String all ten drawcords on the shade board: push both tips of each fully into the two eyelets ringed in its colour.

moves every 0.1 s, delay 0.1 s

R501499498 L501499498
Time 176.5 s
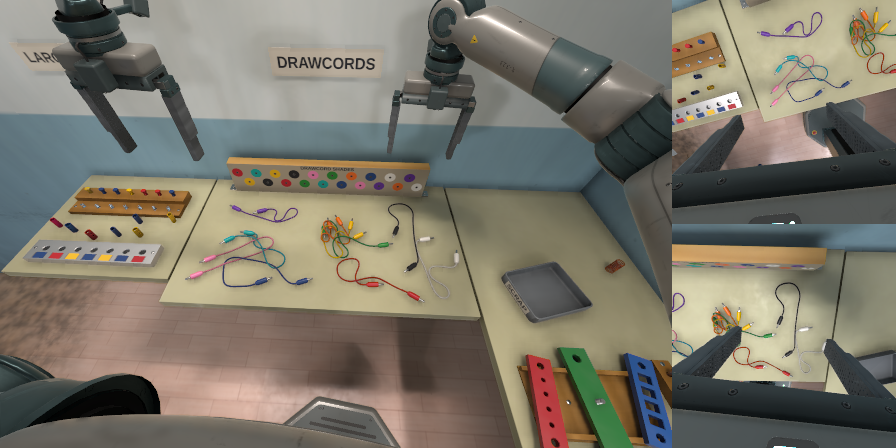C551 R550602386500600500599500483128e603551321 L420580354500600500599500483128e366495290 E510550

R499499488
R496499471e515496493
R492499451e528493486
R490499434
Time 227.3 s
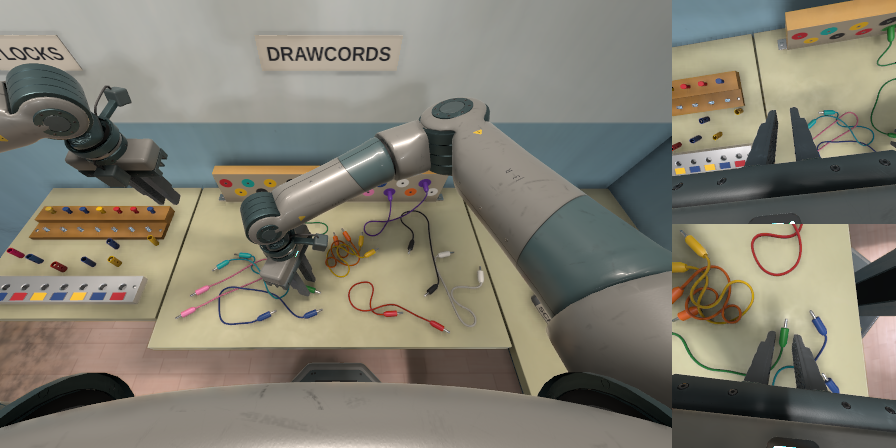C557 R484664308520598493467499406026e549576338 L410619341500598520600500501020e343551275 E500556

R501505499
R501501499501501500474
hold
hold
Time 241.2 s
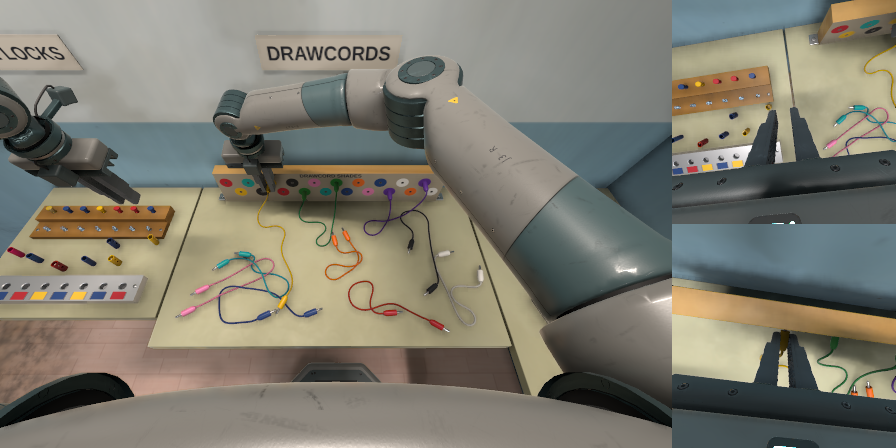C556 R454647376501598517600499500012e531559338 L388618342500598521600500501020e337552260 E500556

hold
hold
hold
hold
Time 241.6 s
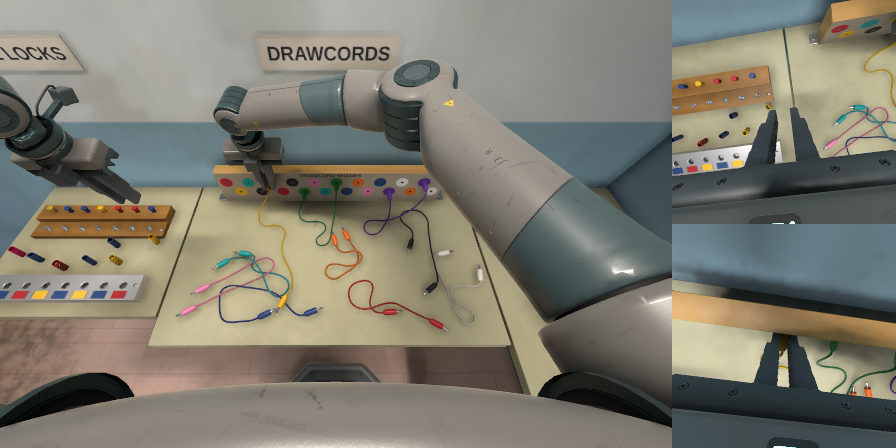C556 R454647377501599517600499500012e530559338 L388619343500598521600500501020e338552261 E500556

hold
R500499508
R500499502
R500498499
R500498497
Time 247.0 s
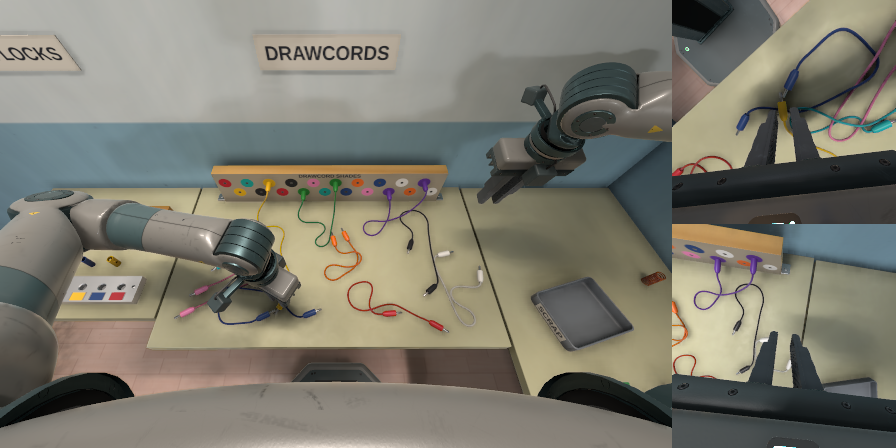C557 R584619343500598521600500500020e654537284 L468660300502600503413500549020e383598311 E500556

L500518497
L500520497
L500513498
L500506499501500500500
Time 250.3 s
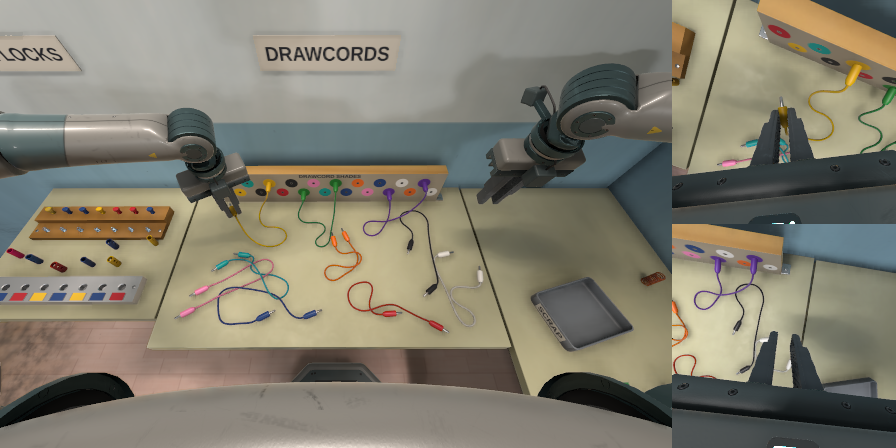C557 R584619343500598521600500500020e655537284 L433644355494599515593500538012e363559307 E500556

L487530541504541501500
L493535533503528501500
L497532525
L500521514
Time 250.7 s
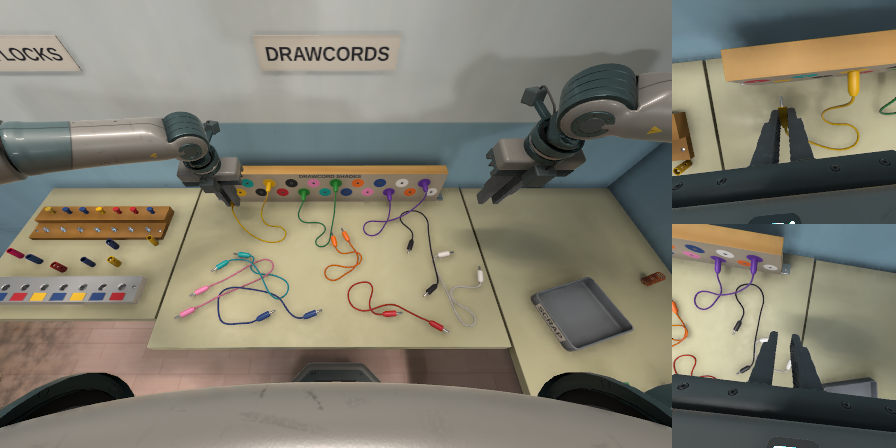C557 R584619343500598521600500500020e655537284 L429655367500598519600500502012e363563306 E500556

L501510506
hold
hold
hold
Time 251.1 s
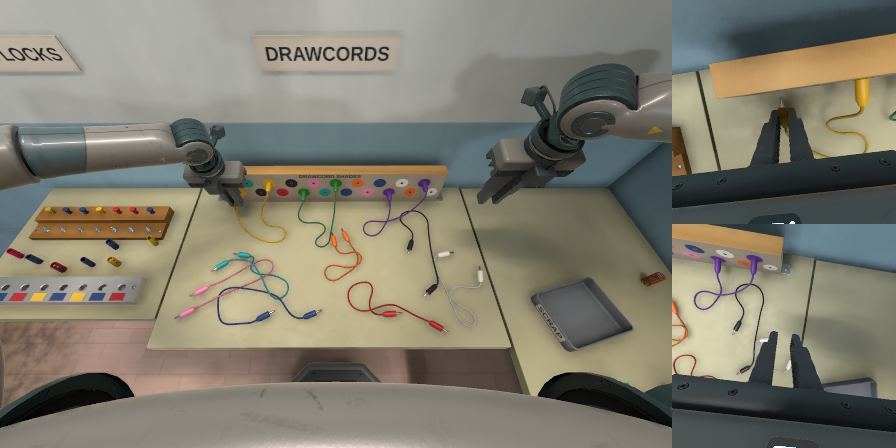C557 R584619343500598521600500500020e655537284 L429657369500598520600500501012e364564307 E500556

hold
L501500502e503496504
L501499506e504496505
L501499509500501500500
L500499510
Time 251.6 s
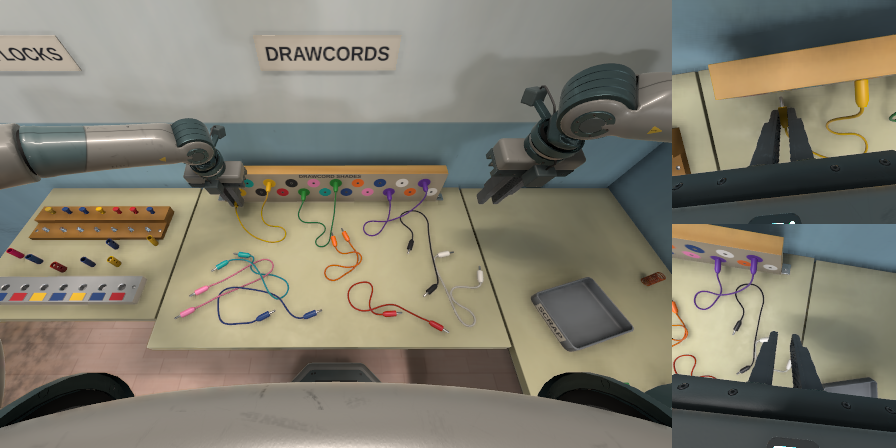C557 R584619343500598521600500500020e655537284 L429657371500598520600500501012e365563308 E500556

L500499507
hold
hold
hold
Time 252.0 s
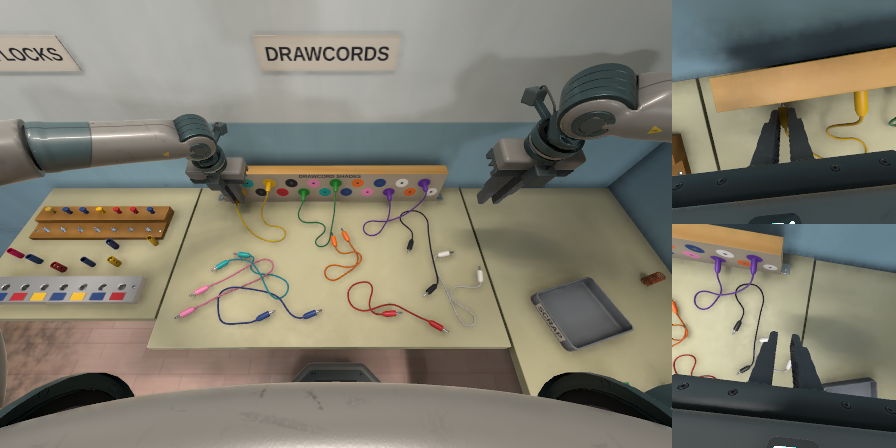C557 R584619343500598521600500500020e655537285 L430657373500598519600500500012e366563310 E500556

L499499508
L499499514
L499499519
L499499520
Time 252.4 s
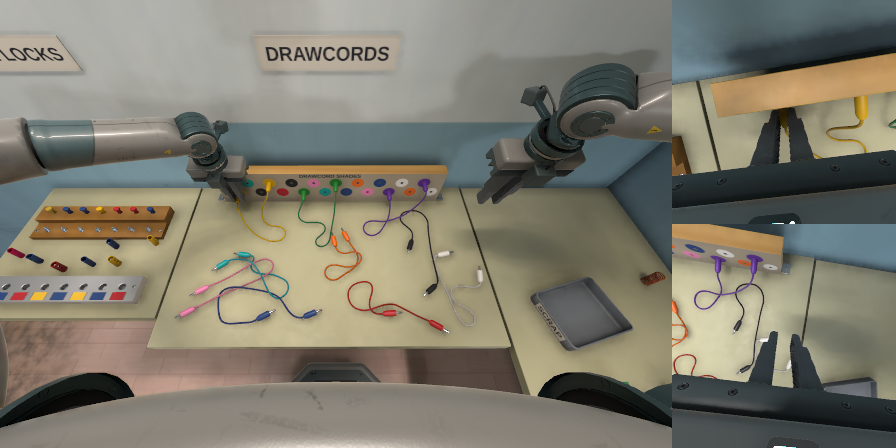C557 R584619343500598521600500500020e654537285 L430657375500598518600500500012e367563311 E500556

L499500519
hold
hold
hold
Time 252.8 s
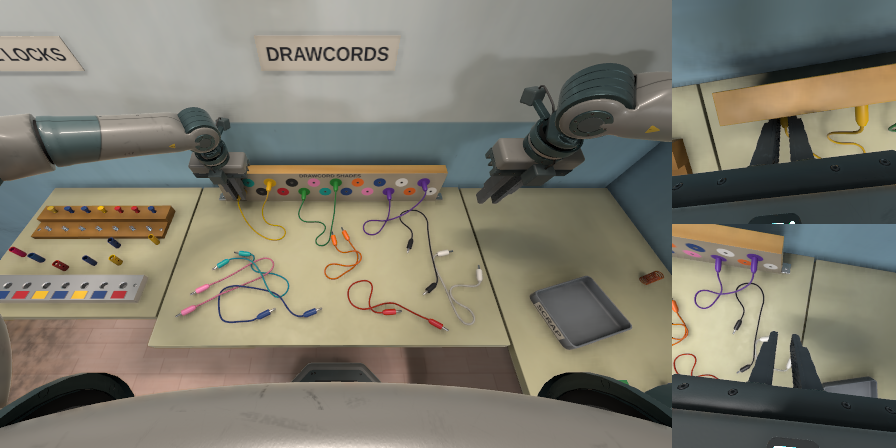C556 R584619344500598521600500500020e654537286 L430657377500599517600500500012e369563314 E500556

hold
hold
L499499507
L499499501
L499499498
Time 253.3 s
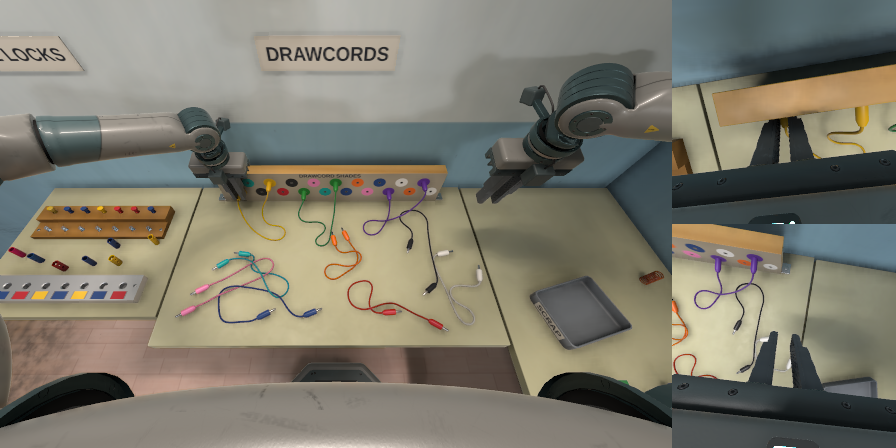C556 R584619344500598521600500500020e654537286 L429657376500598518600500500012e368563313 E500556

L500499496
hold
hold
hold
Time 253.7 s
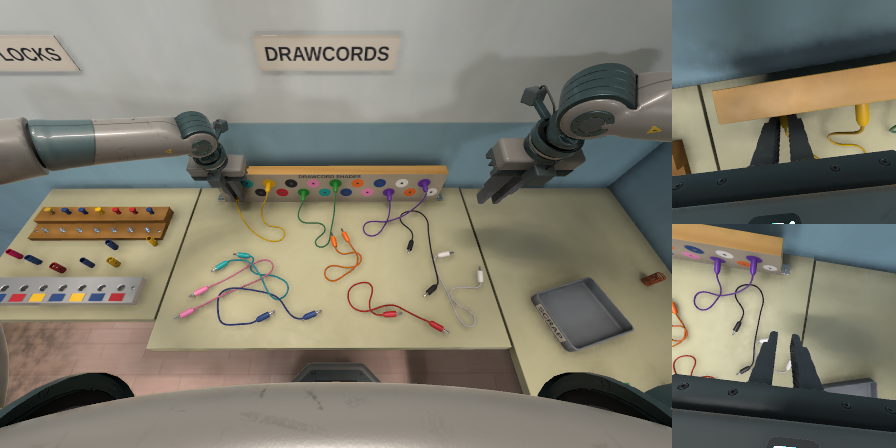C557 R584619343500598521600500500020e655537284 L430657375500598520600500500012e367563310 E500556

hold
hold
L500498496500500500510
L500498496500500500508
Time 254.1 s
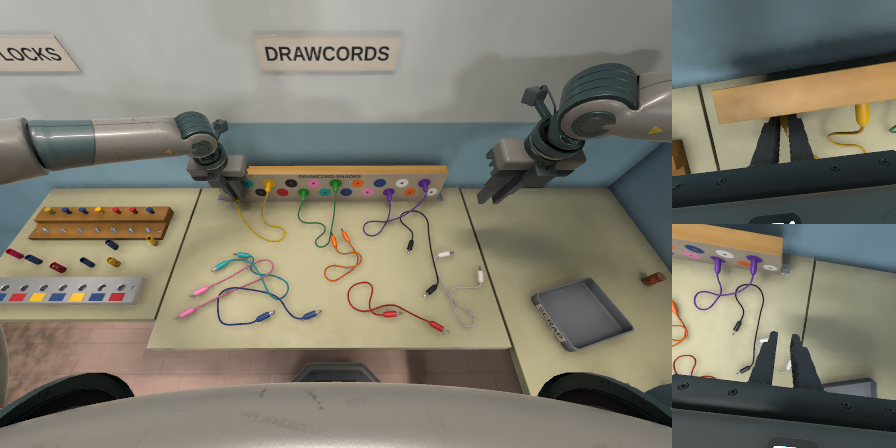C557 R584619342500598521600500500020e655537284 L430657375500598520600500500018e367563310 E500556

hold
hold
L499492496
L500479489
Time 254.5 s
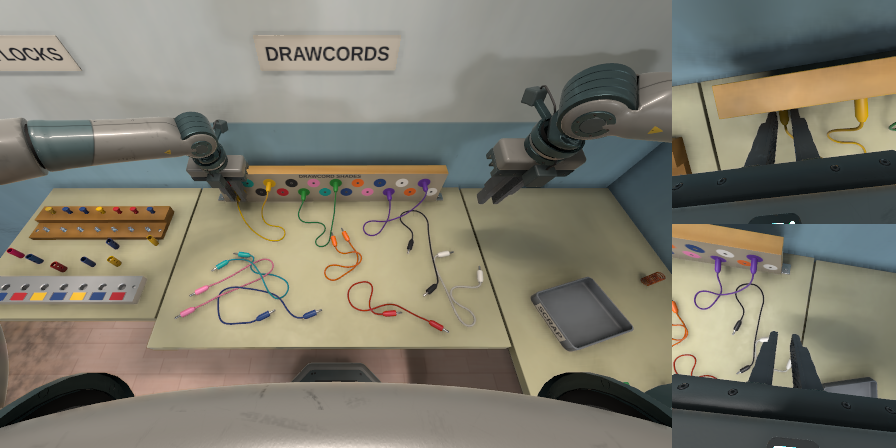C557 R584619343500598521600500500020e655537284 L430657374500598520600500500020e367563310 E500556

L504466477500498500500
L513460463500496500500
L529466458500493500500
L547479462500491500500
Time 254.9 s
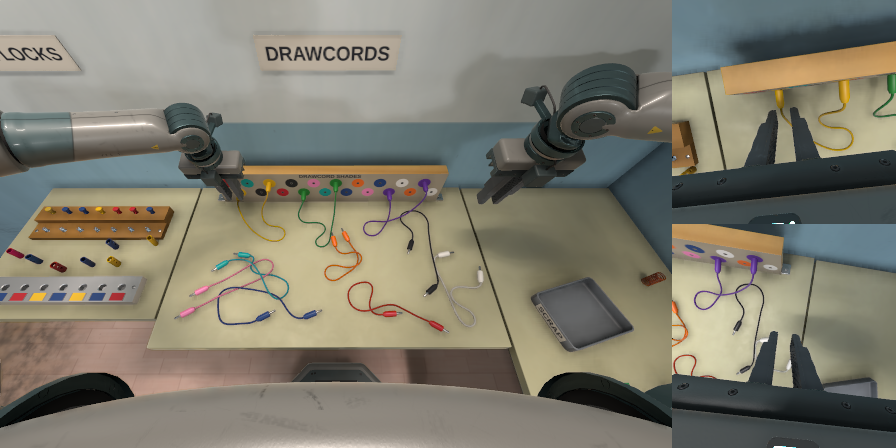C557 R584619343500598521600500500020e655537284 L433646365499598521600500504020e364558307 E500556

L563493471500490500506e538501535
L572502479500489500500
L576506483500489500500
L576507483500489500500
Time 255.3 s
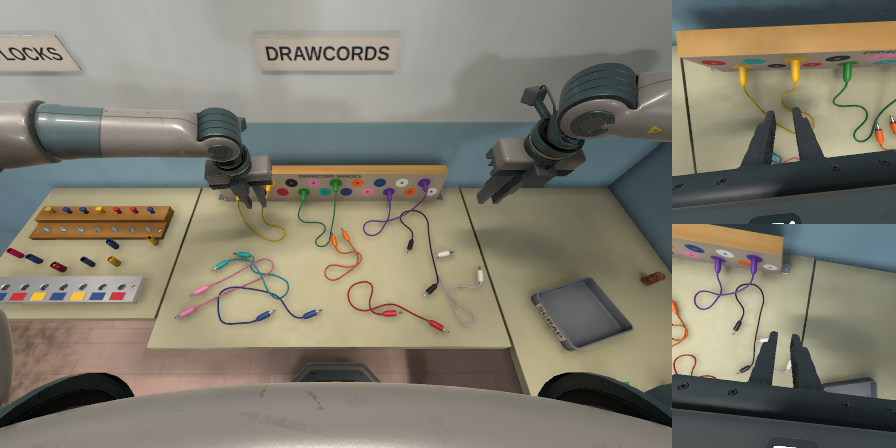C557 R584619343500598521600500500020e654537284 L455644357496598521599500516026e377560319 E500556

L576507483500490499500
L575507483500490499500
L574507484500490499500
L574509483500490499500
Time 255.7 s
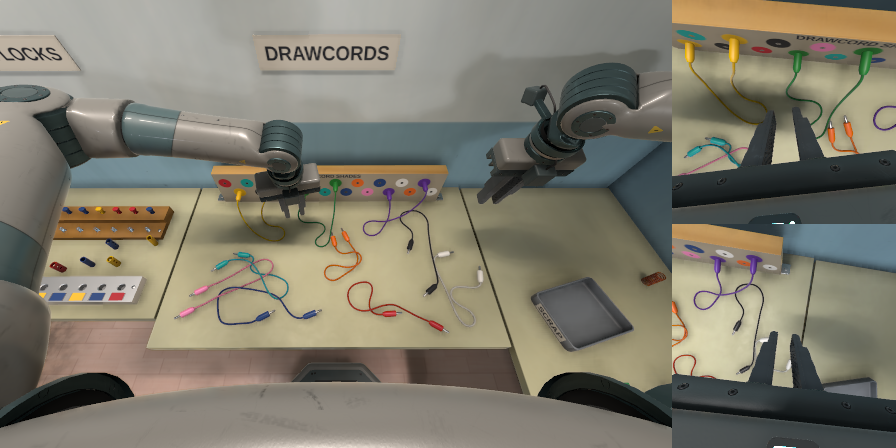C557 R584619343500598521600500500020e654537284 L480647352494598520596500527026e400565332 E500556

L571513484500490500500
L567520485500490500500
L554527488500492500500
L536531491501494499500
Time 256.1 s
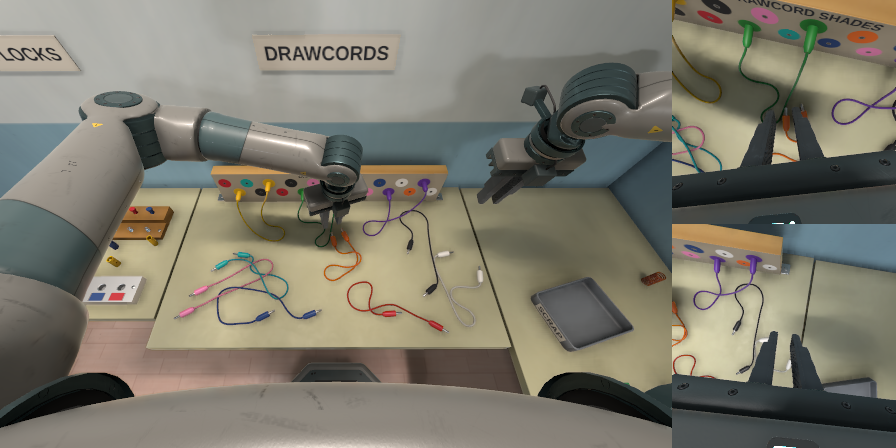C557 R583619343500598521600500500020e654537284 L502653347491598518592501538026e424572337 E500556

L519527495
L507517497
hold
hold
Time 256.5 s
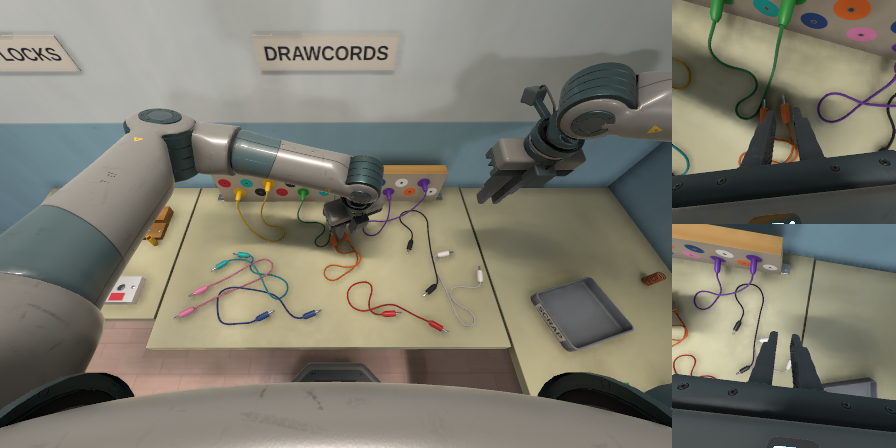C557 R583619343500598521600500500020e654537284 L507660346491598519591500541026e430578337 E500556

hold
hold
L499509499
L500518499
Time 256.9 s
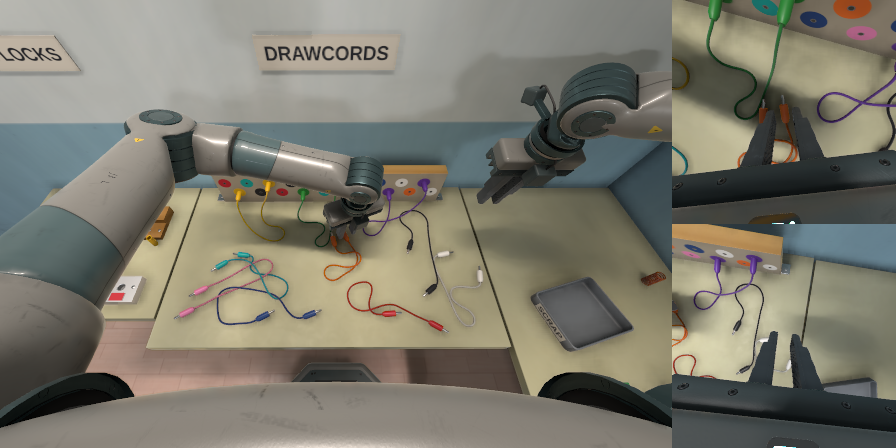C557 R583619343500598521600500500020e654537284 L507661346492598519591500541026e429578337 E500556

L500520499
L500513499
hold
L499501499500500500474
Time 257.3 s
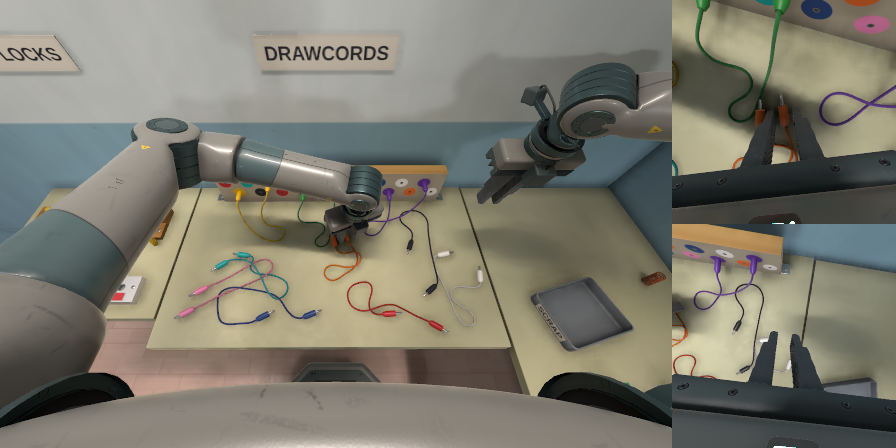C557 R583619343500598521600500500020e654537284 L507666346492598519591500541026e430581336 E500556

hold
hold
hold
L499497499
L500486499500502500500
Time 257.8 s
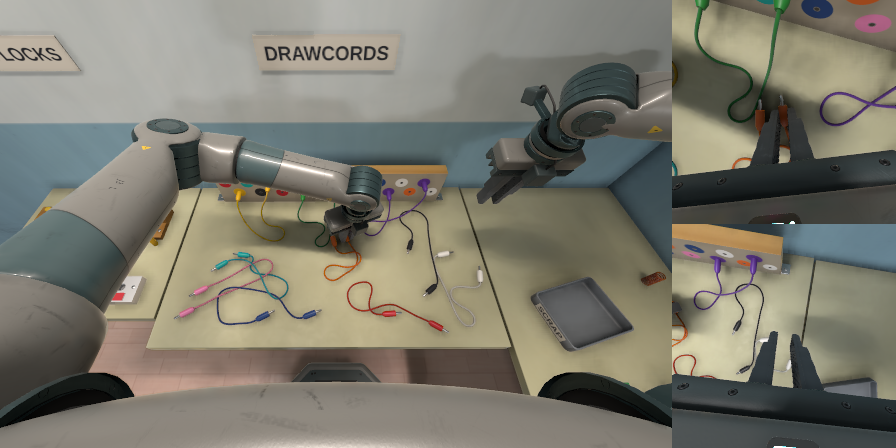C557 R583619343500598521600500500020e654537284 L507666346491598519591500541012e430581336 E500556

L501472501500504500500
L503455506500512500500
L507446513500519500500
L513446525500525500500
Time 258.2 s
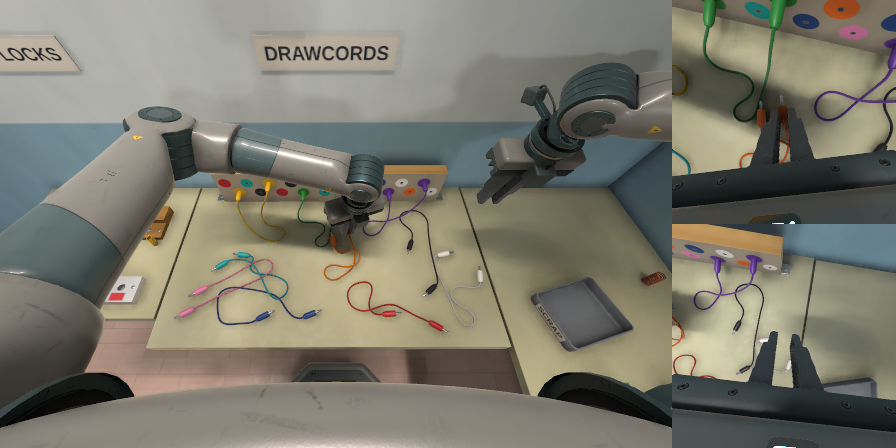C557 R583619343500598521600500500020e654537284 L509655348494598520595500531012e429573338 E500556

L518455536500527500500
L518474544500523500500
L515492546500517500500
L508505540
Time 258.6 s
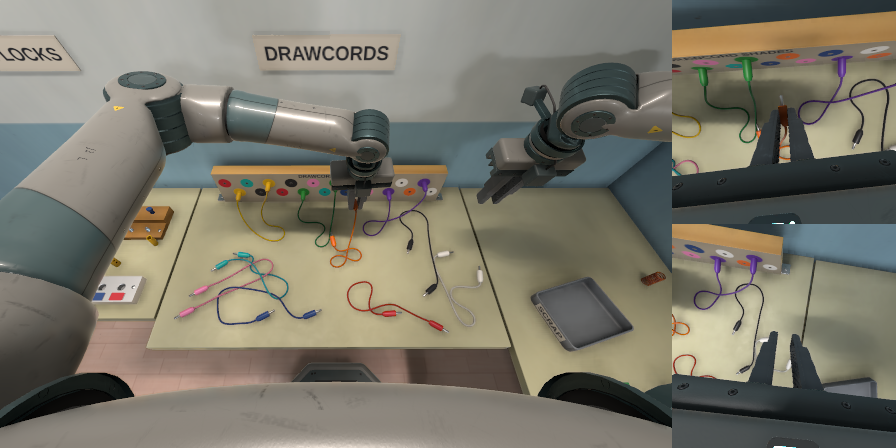C557 R583619343500598521600500500020e654537284 L514644361499598520600501504012e431564339 E500556

L504509530501504499500
L500508517
hold
hold
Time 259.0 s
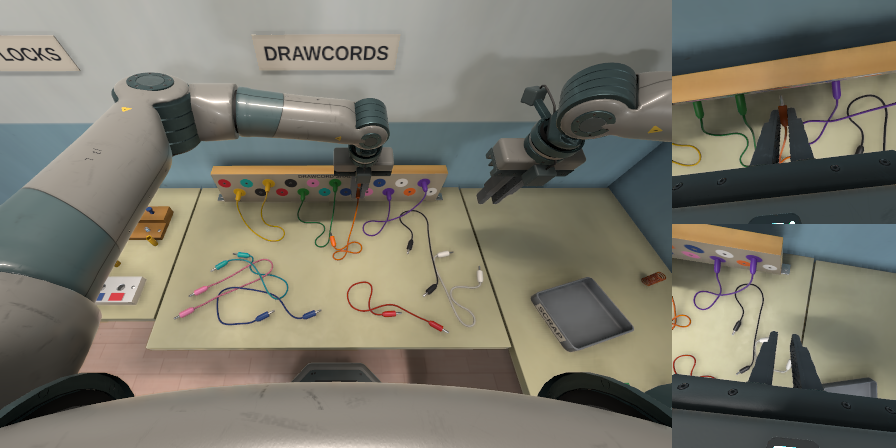C557 R583619342500598521600500500020e654537284 L515647369500598521600500501012e433565339 E500556

hold
hold
L500499503
L500499506
L500499509500501500500
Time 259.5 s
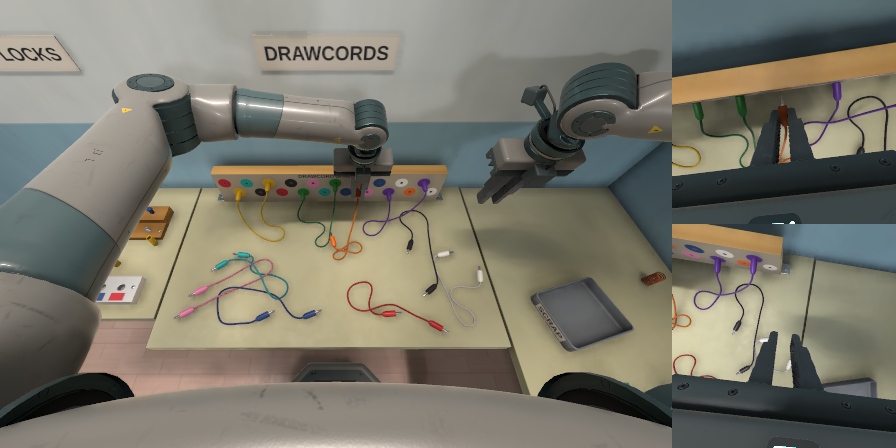C557 R583619342500598521600500500020e654537284 L515647370500598521600500501012e433565339 E500556

L500499511
L499499513
L499499516
L499499519
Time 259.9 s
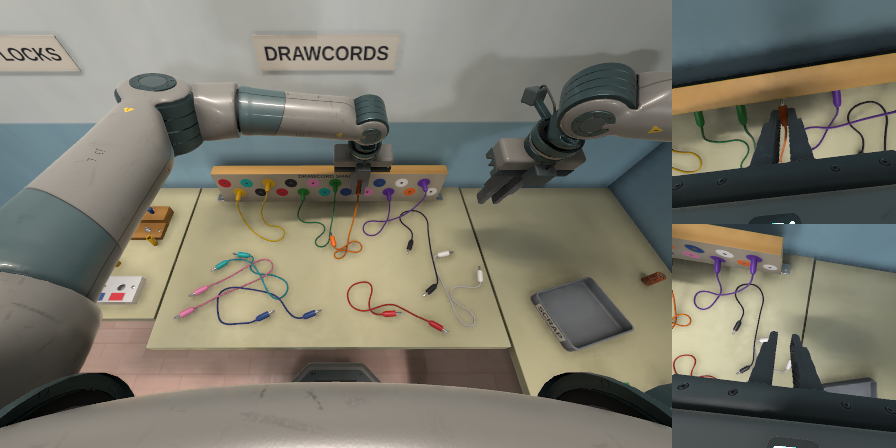C557 R583619343500598521600500500020e654537285 L516647373500598520600500500012e434565340 E500556

L499499521
hold
L499500518
hold
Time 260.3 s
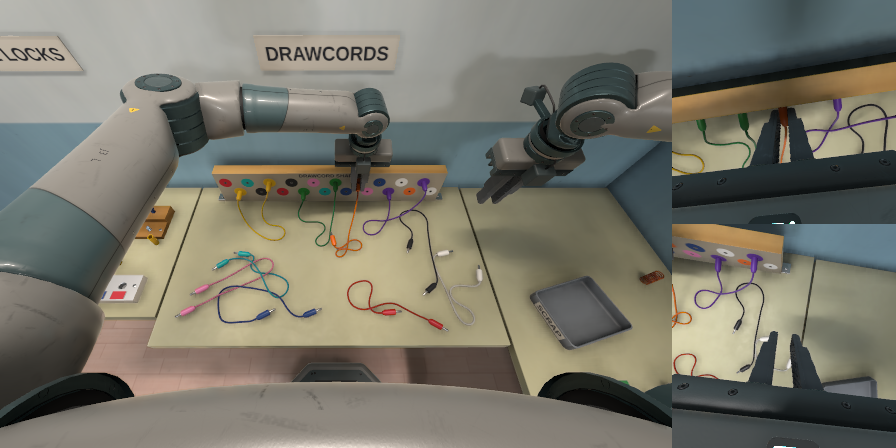C556 R583618343500598521600500500020e654537286 L516647377500599517600500500012e436566341 E500556

hold
hold
L499500508
L499499502
L499499499
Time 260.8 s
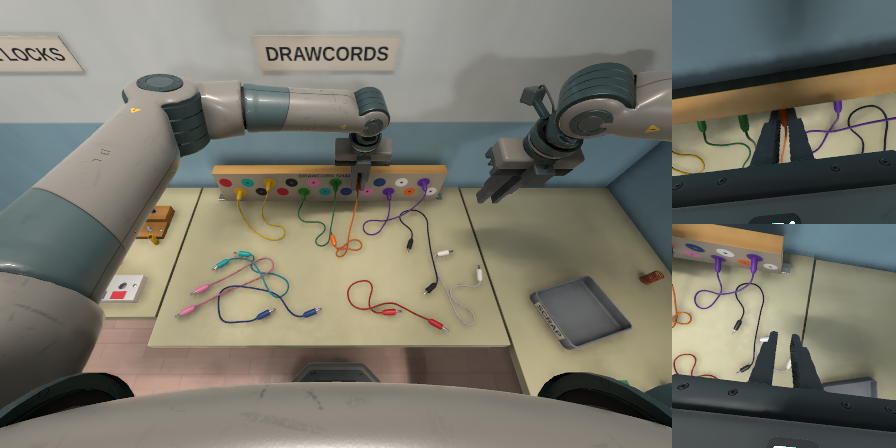C556 R584619344500598521600500500020e654537286 L516647376500598518600500500012e436565341 E500556

L499499497
L499499497
L499499497
hold
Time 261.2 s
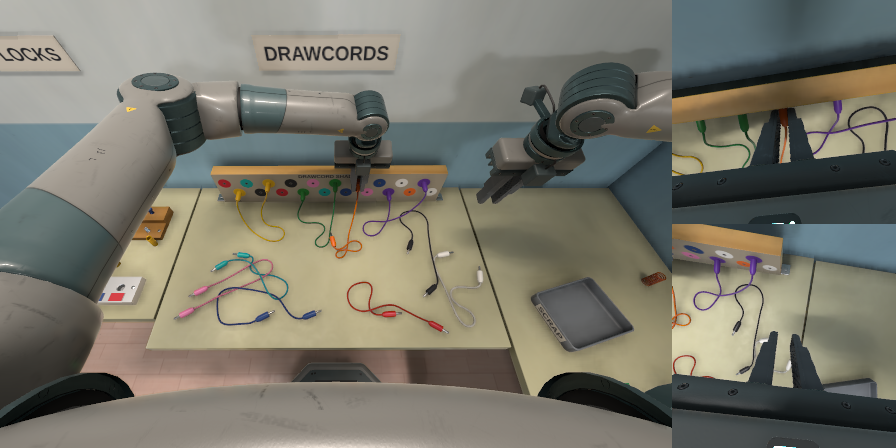C557 R583619343500598521600500500020e654537284 L515647375500598520600500500012e434565339 E500556

L499498497501500500500
hold
hold
hold
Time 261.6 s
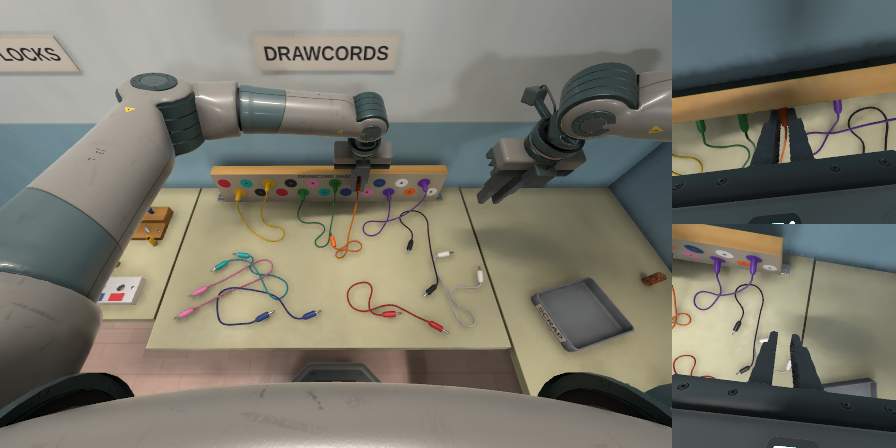C557 R583619342500598521600500500020e654537284 L515647375500598521600500500012e434565339 E500556

L499498497500500500510
L499498496500500500508
hold
hold
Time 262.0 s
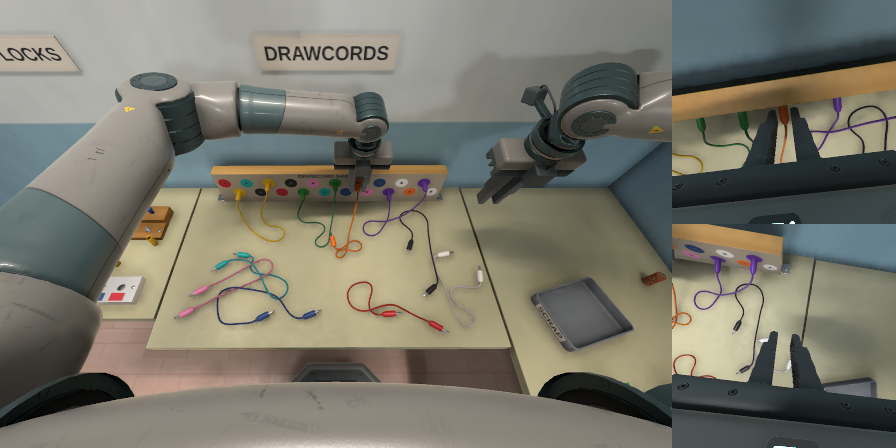C557 R583619342500598521600500500020e654537284 L516647374500598521600500500020e434565340 E500556

R508499497 L499493495
R524499491 L499482486
R545499484 L495478470499498500500
R562498477 L489485452498494500500
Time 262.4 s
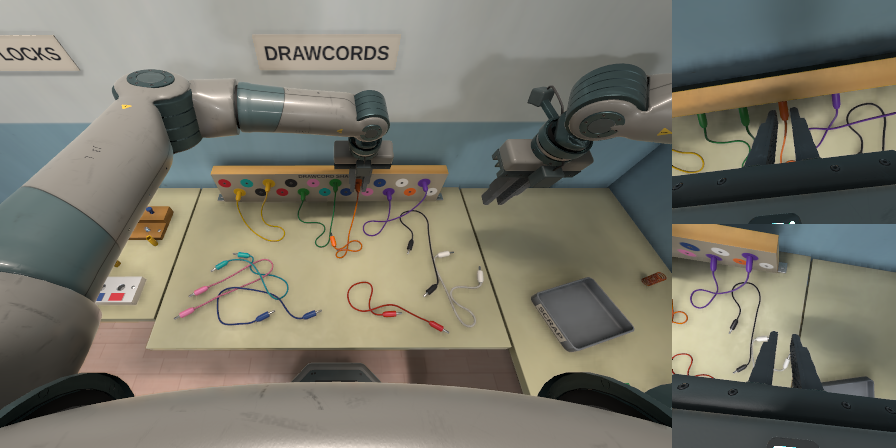C557 R590619340500598521600500500020e658539277 L516643370500598521600500501020e433563339 E500556

R570499474 L478500441496490500500
R570499474 L467514439494487500500
R561500478 L460527444493486499506
R548499483 L460536452493486499500
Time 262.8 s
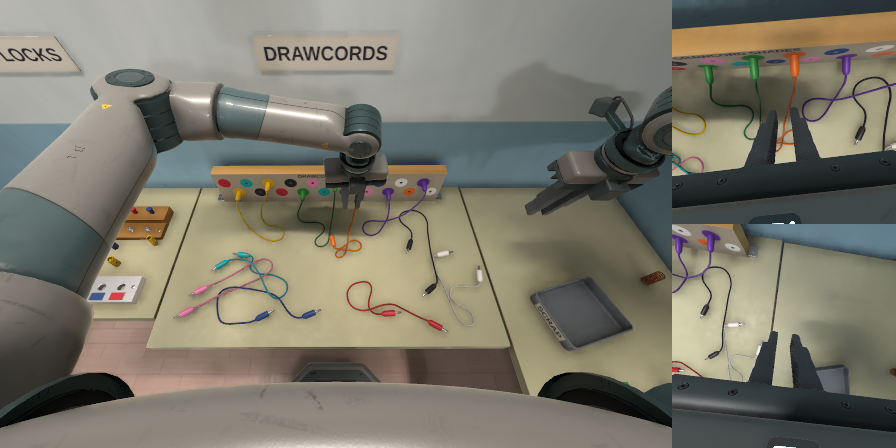C557 R612619333499598521600501500020e665548253 L507645353498599516599500513023e423565339 E500556

R532499489 L467541463494489499500
R517499493 L478540476496493500500
L488531487
L495518493
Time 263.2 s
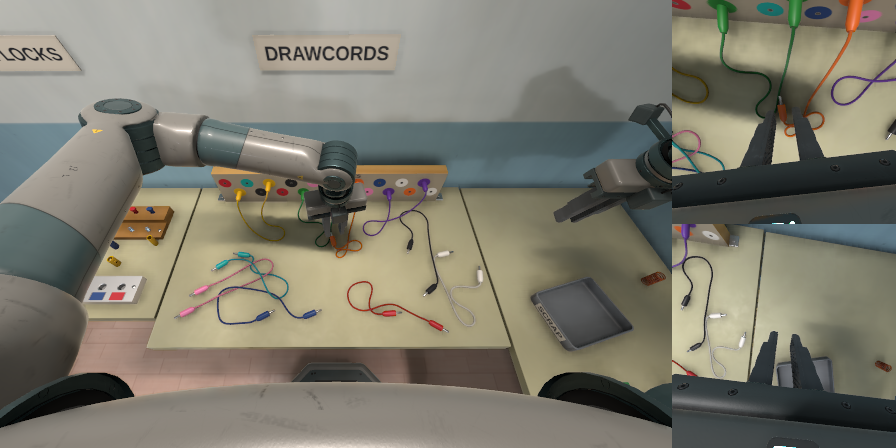C557 R621619330500598521600500500020e667550245 L499658343498599511597500523026e417575336 E500556

hold
hold
hold
L499509499
L500518499
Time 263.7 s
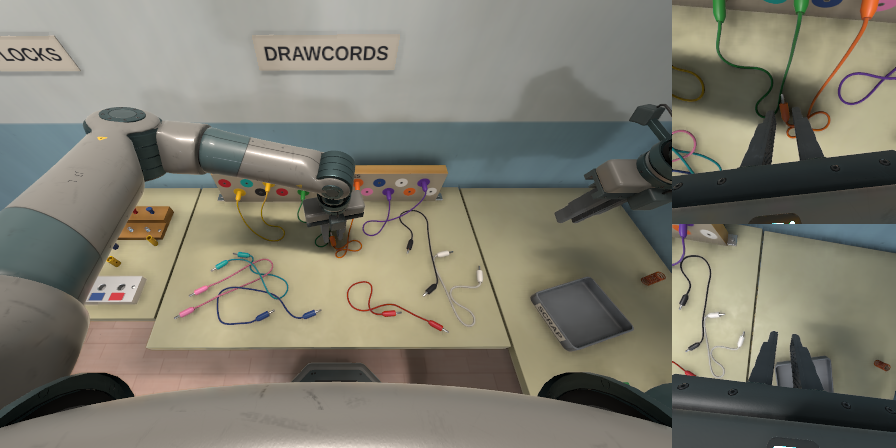C557 R621619330500598521600500500020e667550245 L498660342497599511597500523026e416576335 E500556

L500520499499499500500
L500513499
L500506499
hold
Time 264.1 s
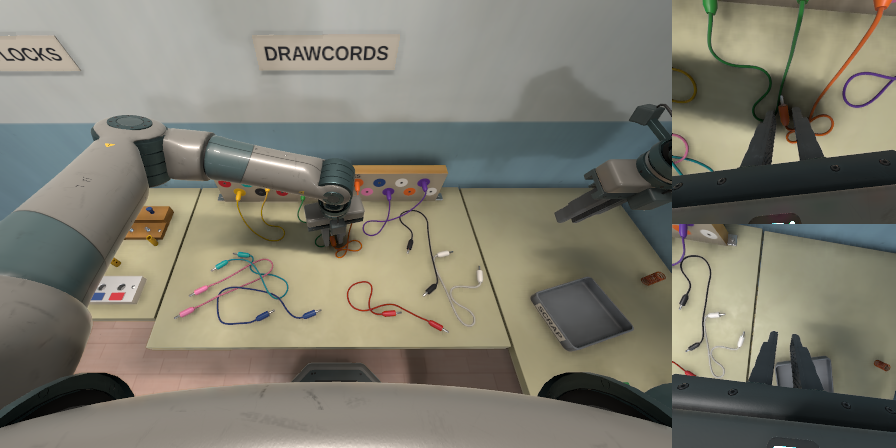C557 R621619330500598521600500500020e667550245 L498666342497600510597500524026e417579334 E500556

hold
hold
L499499499501500500474
hold
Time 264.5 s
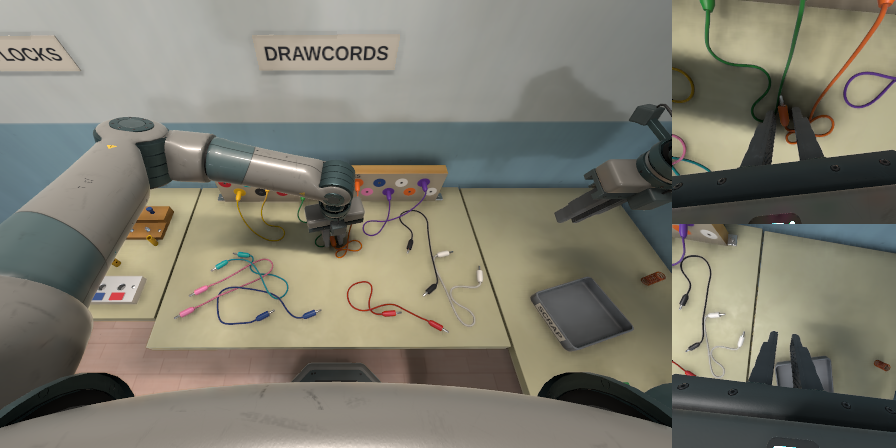C557 R621619330500598521600500500020e667550245 L499666342497599510597500524013e417580334 E500556

hold
hold
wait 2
L501484500500501499500
L506469501500502499500
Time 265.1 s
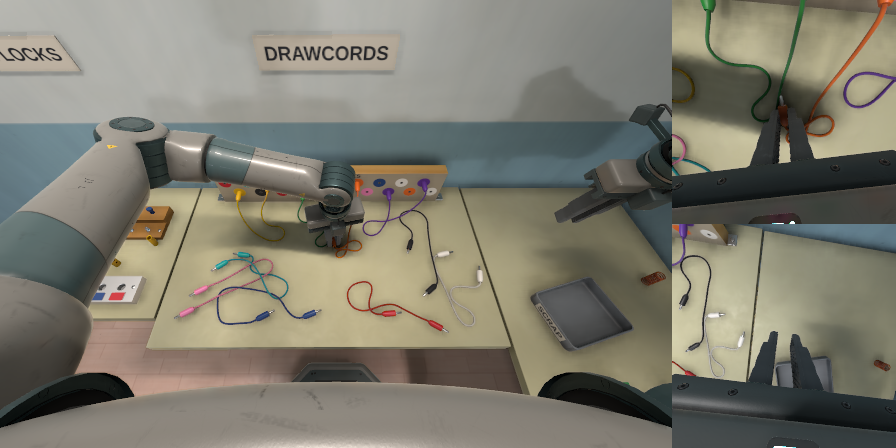C557 R621619330500598521600500500020e667550245 L499666342497599510597500524012e417579334 E500556

L518455506500503500500
L533452509500505500500
L549459515500506500500
L560470518500507500500
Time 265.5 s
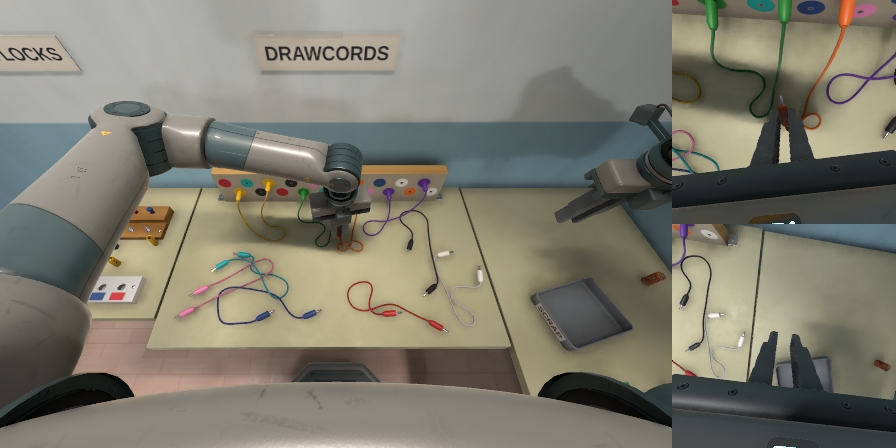C557 R621619330500598521600500500020e667550245 L505653345498599510598500520012e425570338 E500556

L566480520500507500500
L568485520501507500500
L569487520501507499500
L568490521501507499500
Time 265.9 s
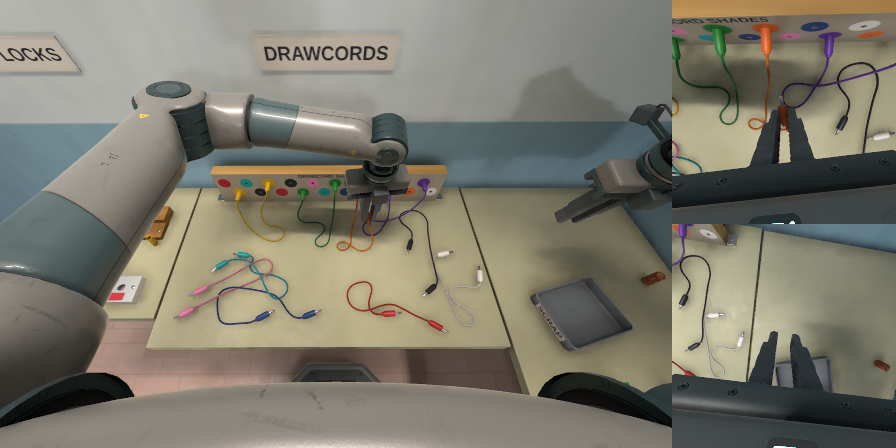C557 R621619330500598521600500500020e667550245 L527646351498600510599501512012e446567339 E500556

L567494524501507499500
L562502528501507499500
L548517531501506499500
L530530532502505499500
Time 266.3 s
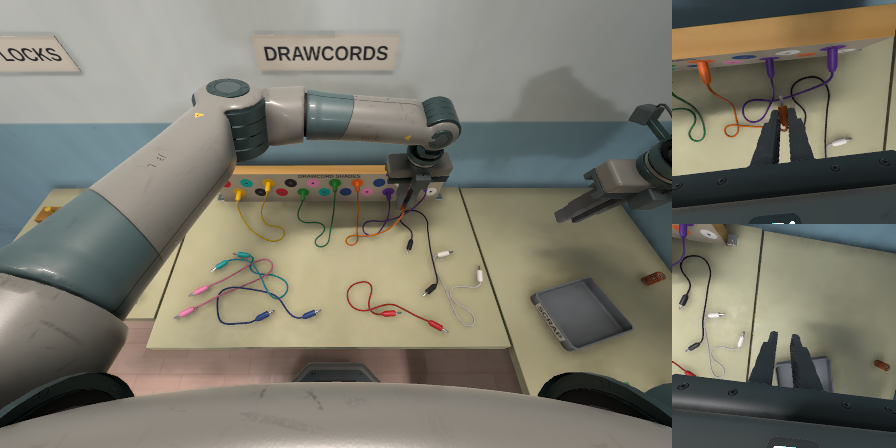C557 R621619330500598521600500500020e667550245 L548645360499600509600501504012e468567336 E500556

L513534529502503499500
L503530523
L499519514
hold
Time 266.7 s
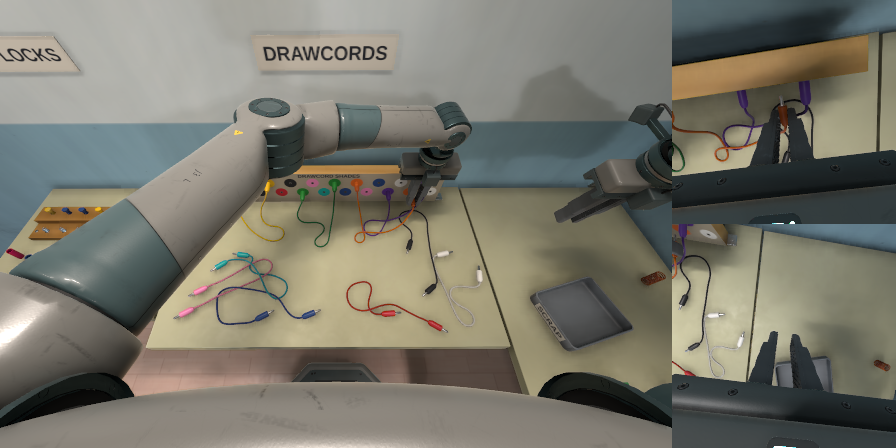C557 R620619330500598521600500500020e667550245 L554656369500600510600500501012e475572332 E500556

hold
hold
hold
L498499499
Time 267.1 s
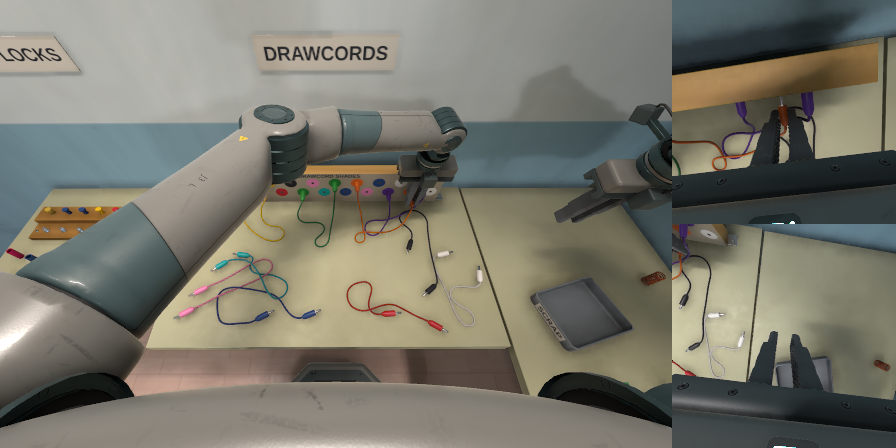C557 R621619330500598521600500500020e667550245 L554657370500599511600500501012e476573332 E500556

hold
hold
L498498499
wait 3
L500499502
L500499506
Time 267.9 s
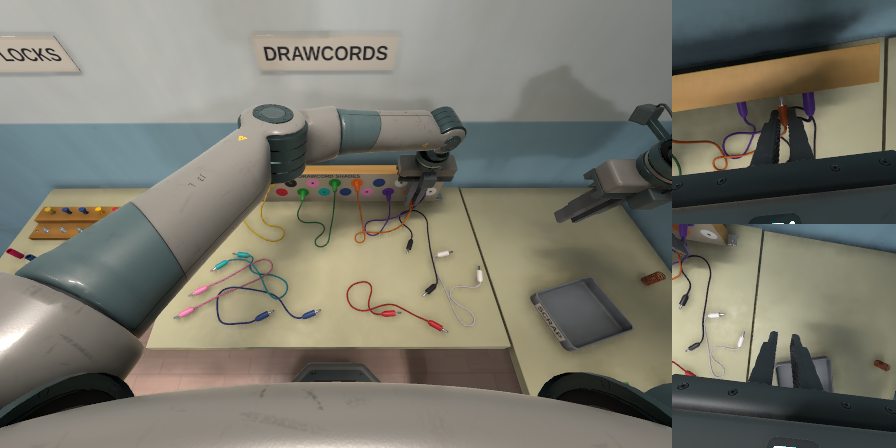C557 R621619330500598521600500500020e667550245 L554656370500599511600500501012e475573332 E500556

L501499509
L500499509
L500499506
L498499504
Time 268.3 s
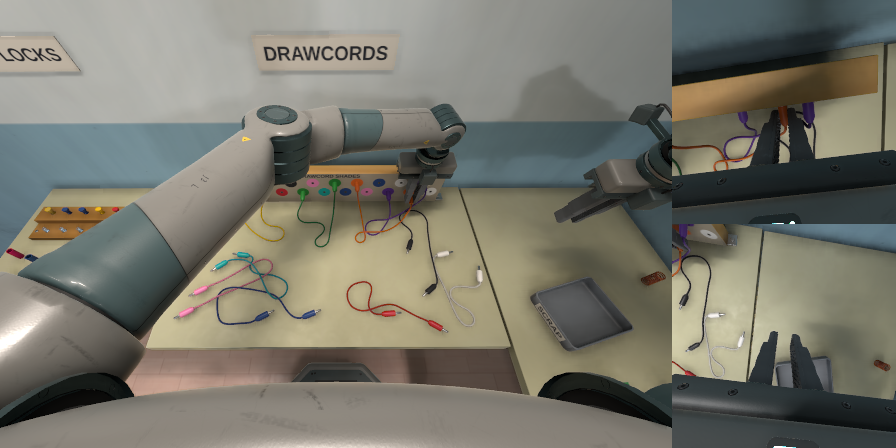C557 R621619330500598521600500500020e667550245 L554656373500599510600500501012e477573332 E500556

hold
hold
hold
L498499508
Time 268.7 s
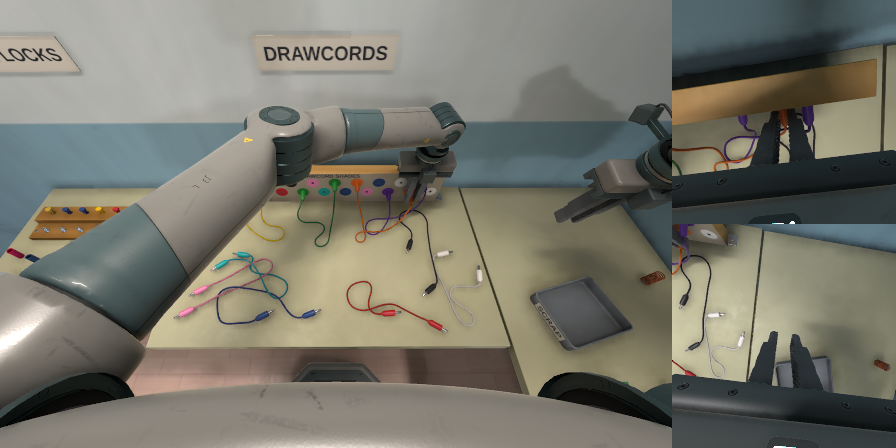C557 R621619330500598521600500500020e667550245 L554656373500600510600500500012e478573332 E500556

L498499514
L498499519
L498500520
L498500520
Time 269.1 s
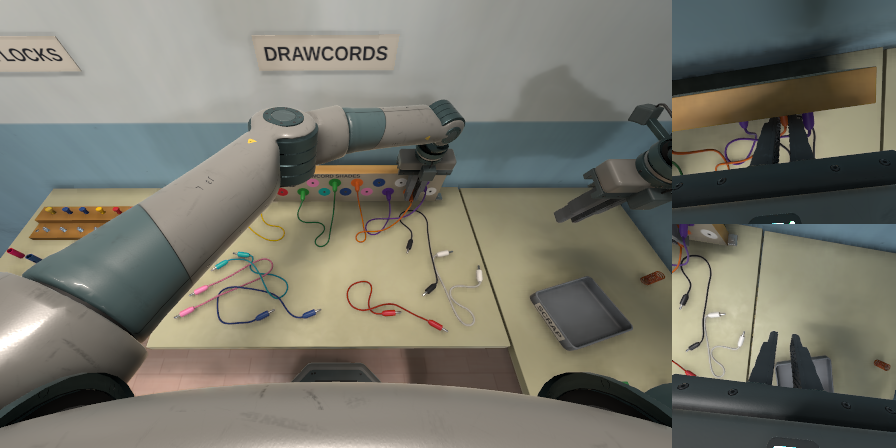C556 R621619331500598521600500500020e667550246 L555656375500600508600500501012e481573331 E500556

hold
hold
hold
hold
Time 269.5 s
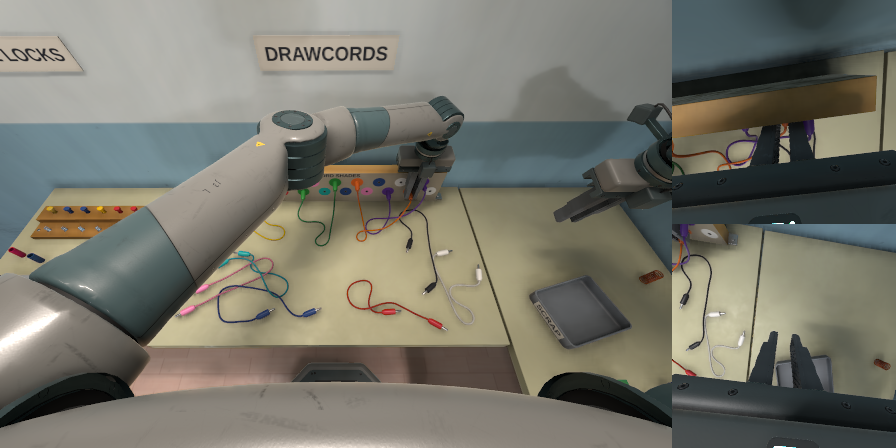C556 R621619331500598521600500500020e667550247 L555657377499600507600501501012e483573331 E500556

hold
L498499508
L498499502
L498499499
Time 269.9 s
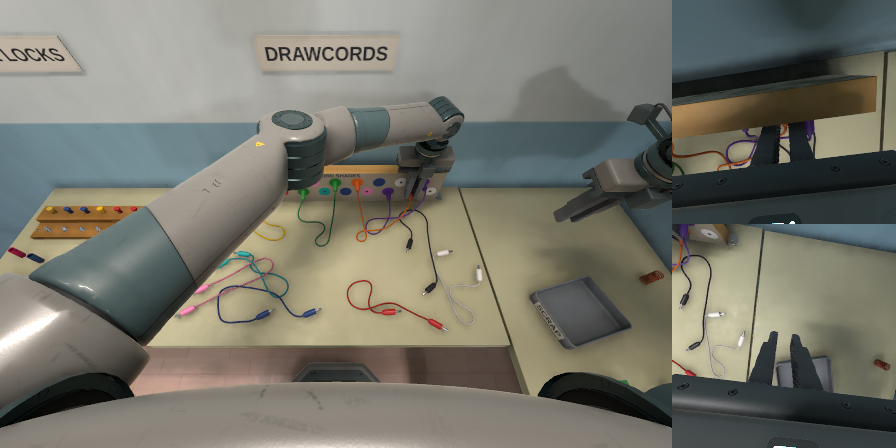C556 R621619331500598521600500500020e667550247 L555657377499600508600501501012e482573331 E500556

L498499497
hold
hold
hold
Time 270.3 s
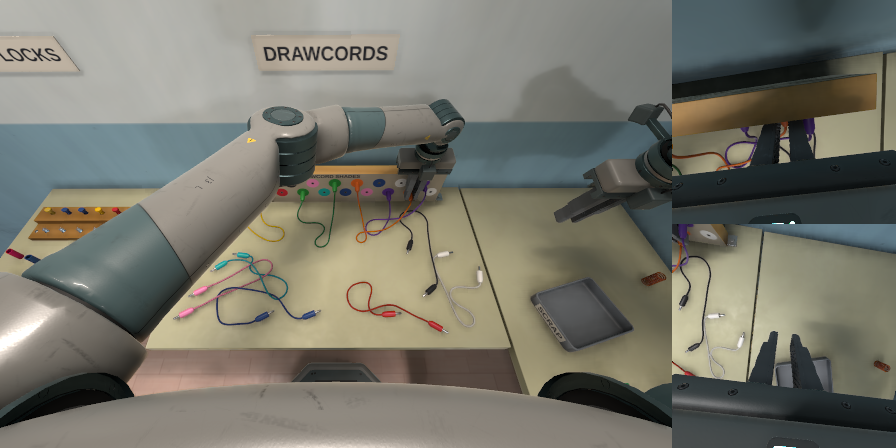C557 R621619330500598521600500500020e667550245 L554657375500599510600500501012e479573331 E500556

hold
L498498497
hold
hold
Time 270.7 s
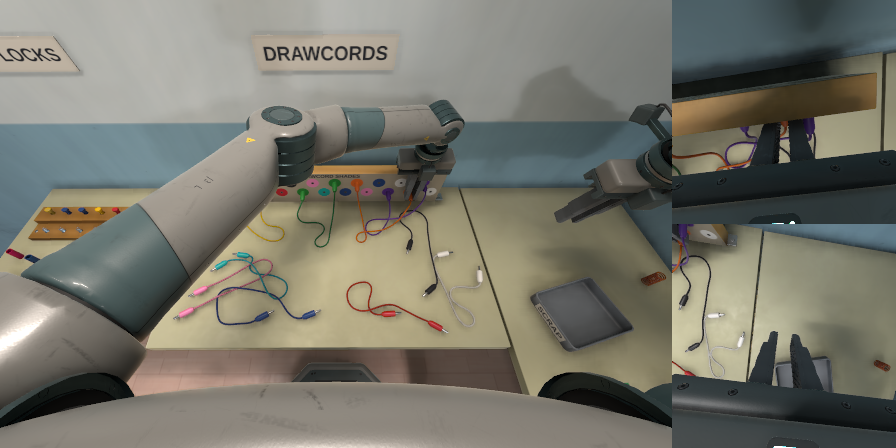C557 R620619330500598521600500500020e667550245 L554657375500599511600500501012e478573331 E500556

hold
L498498497500500500510
L498498497500500500505
hold
